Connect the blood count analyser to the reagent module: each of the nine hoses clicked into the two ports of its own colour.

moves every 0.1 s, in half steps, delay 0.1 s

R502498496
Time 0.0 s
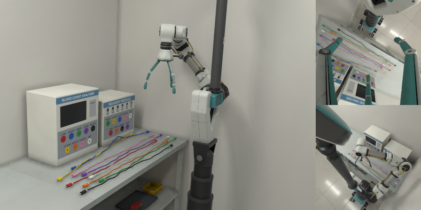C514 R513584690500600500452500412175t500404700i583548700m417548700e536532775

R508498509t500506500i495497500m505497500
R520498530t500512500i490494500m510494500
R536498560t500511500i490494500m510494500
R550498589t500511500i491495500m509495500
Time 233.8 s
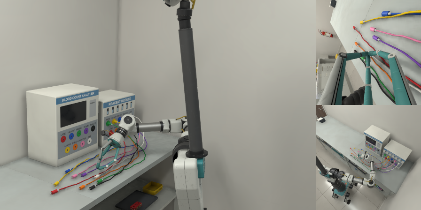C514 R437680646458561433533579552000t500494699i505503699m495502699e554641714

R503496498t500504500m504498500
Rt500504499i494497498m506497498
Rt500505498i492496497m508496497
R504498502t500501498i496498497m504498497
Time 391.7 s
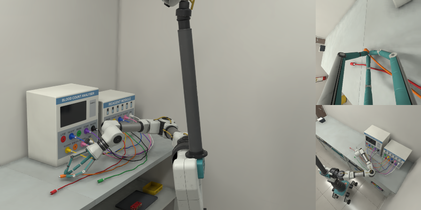C514 R402682630427561470556579524005t500492698i509504699m492504699e520643712

R507480500m513492495
hold
hold
hold
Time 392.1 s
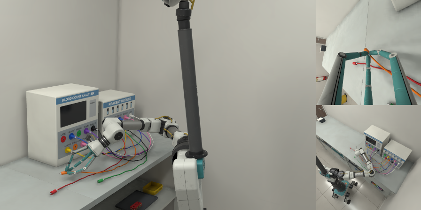C514 R403680630427561470556579524004t500492698i508504699m492504699e521642712

R504484495
R508468494
R515444497
R523428502500504500500
R527418508498514501500e516470502
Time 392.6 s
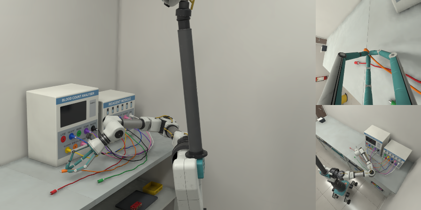C514 R403677630427561470556579524004t500493698i508504699m492504699e521641712

R531418513498526501500
R533420521499534503500
R535424527499540503500
R533426535499540503500
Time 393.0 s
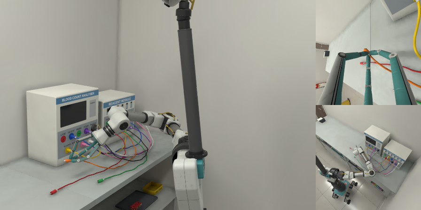C514 R408662634423561479558580516004t500493698i508504699m492504699e523635712

R532430541499542503500
R531436547499540503500
R530444555499540503500
R528450560499540503500
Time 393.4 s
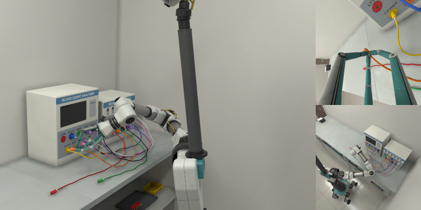C514 R413652642419559497559581502004t500493698i508504699m492504699e524631712

R526456567499542503500
R522464569499542503500
R520470573499542503500
R517480575499540503500e516492502
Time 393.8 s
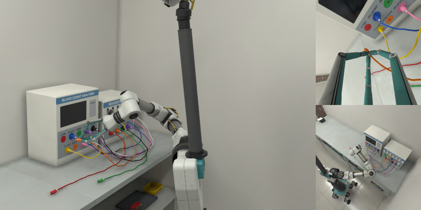C514 R417645654420558515557582488004t500493698i508504699m492504699e525629712

R512488579499540503500e516494502
R506500578498540501500
R502508578499540503500
R498522576500530500500
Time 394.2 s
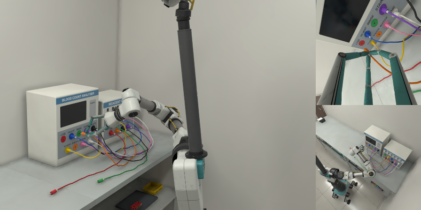C514 R419644669424557532551582475004t500493698i508504699m492504699e526628712

R493534572
R488546565502508499500
R484558559
R481566544501502502500
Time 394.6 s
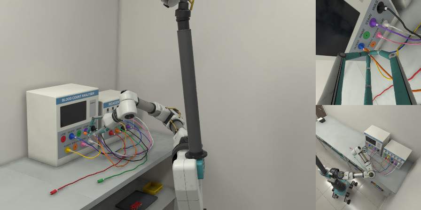C514 R418649680428557539549582470004t500493698i508504699m492504699e529631713

R480572531
R481570515
R482566505
R485554496
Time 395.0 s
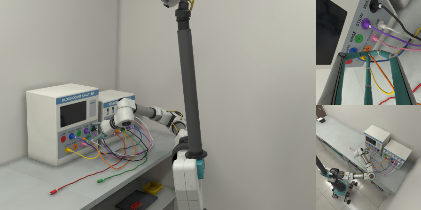C514 R414661687428557540548582469004t500492698i508504699m492504699e533636714

R490546492
R493538490e500502500
R495530489
R496520491
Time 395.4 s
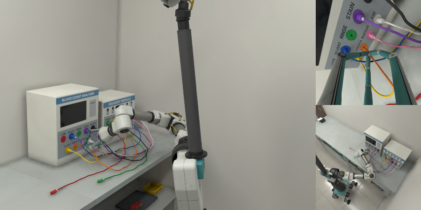C514 R412669686428557540548582470004t500492698i508504699m492504699e532636714

R499512491
hold
R502502496
hold
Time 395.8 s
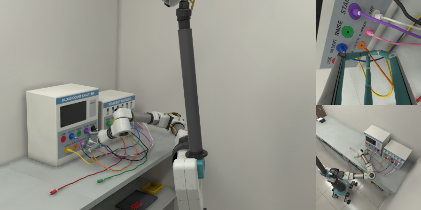C514 R412672685428557540548582470004t500492698i508504699m492504699e531636714

hold
hold
hold
hold
R487498506502498499500
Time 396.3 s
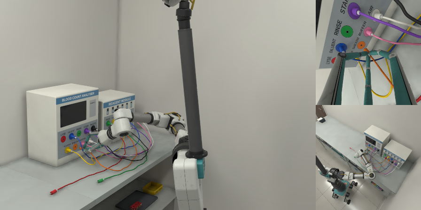C514 R412672685428557540548582470004t500492698i508504699m492504699e531637714

R475498512504496495500
R470498516
R473498513
R479496509
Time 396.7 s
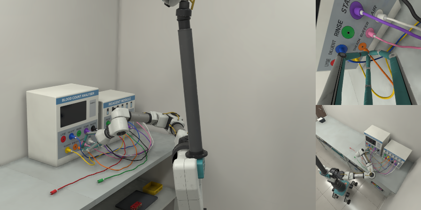C514 R408672687429558540550582471004t500492698i508504699m492504699e530637713

R486496504
R489496502
R491494504
R488494508
